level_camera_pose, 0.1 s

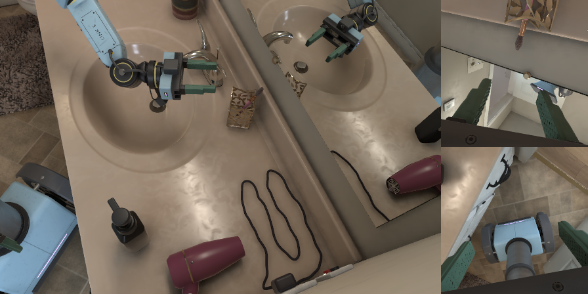R -339 603 59, 0 100 0, -40 0 -92, 110. L 22 633 534, 100 -5 -3, 3 -5 100, 60. Camera 813, 6 88 47, 100 -7 0
R415651265500600500460500408110 L506658383600495497503495600060

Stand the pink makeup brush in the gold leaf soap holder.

L503657383600495497503495600060
